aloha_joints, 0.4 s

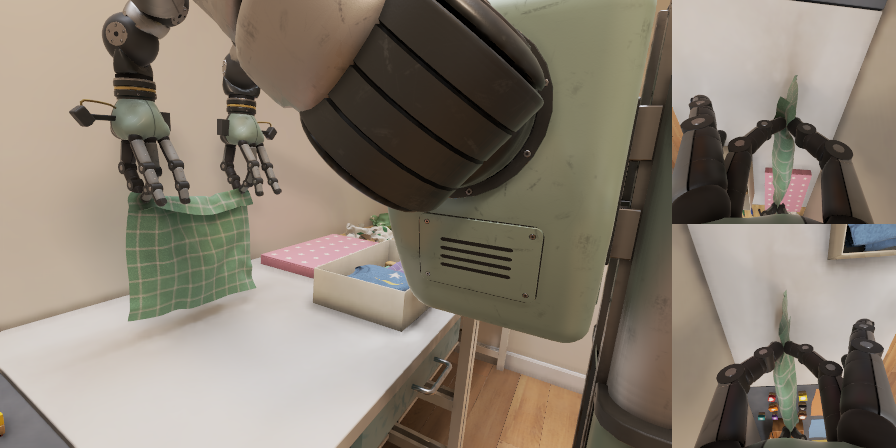R joints 130 12 -124 79 -74 43 -29, 590 -102 267, 0 2 -100, -100 -1 0, 0, tips 0 -9 145, 23 84 143, 0 6 147, -23 78 145. L joints 130 14 -123 80 -74 42 -29, 587 112 267, -1 -2 -100, 100 1 -1, 0, tips 0 12 146, 23 -86 142, 0 -4 147, -23 -78 145. Torso joints 649. Base. Camera -19 453 352, 53 -82 -19, -83 -55 5
[2.264, 0.247, -2.152, 1.404, -1.297, 0.737, -0.500, 0.00, 0.000, 0.012, 0.146, 0.023, -0.086, 0.142, 0.000, -0.004, 0.147, -0.023, -0.078, 0.145, 2.265, 0.214, -2.159, 1.383, -1.285, 0.748, -0.506, 0.00, 0.000, -0.009, 0.145, 0.023, 0.084, 0.143, 0.000, 0.006, 0.147, -0.023, 0.078, 0.145, 0.649, 0.000, 0.000, 0.000]

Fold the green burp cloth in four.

[2.266, 0.261, -2.143, 1.421, -1.292, 0.727, -0.489, 0.00, 0.000, -0.006, 0.137, 0.023, -0.089, 0.140, 0.000, 0.020, 0.134, -0.023, -0.078, 0.145, 2.267, 0.215, -2.157, 1.387, -1.286, 0.746, -0.503, 0.00, 0.000, 0.005, 0.137, 0.023, 0.089, 0.140, 0.000, -0.018, 0.133, -0.023, 0.079, 0.144, 0.649, 0.000, 0.000, -0.002]
